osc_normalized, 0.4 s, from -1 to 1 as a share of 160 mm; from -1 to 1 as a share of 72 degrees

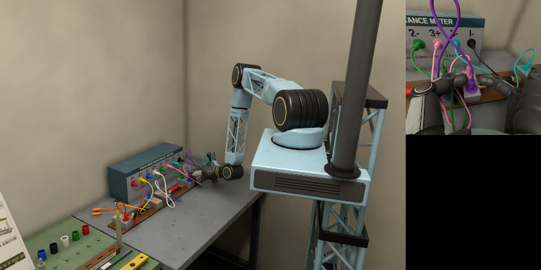R 563 -510 76, 83 -48 -29, -49 -87 1, 20, tips 0 -23 158, 30 123 159, 0 20 160, -30 124 157. Base. Camera 78 1042 832, 26 -91 -32, -96 -28 1

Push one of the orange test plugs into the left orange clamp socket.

[-0.177, 0.303, 0.291, -0.041, 0.112, -0.020, 0.74, 0.000, 0.006, -0.001, 0.000, 0.000, 0.000, 0.000, 0.000, 0.000, 0.000, 0.000, 0.000, 0.000, 0.000, 0.000]
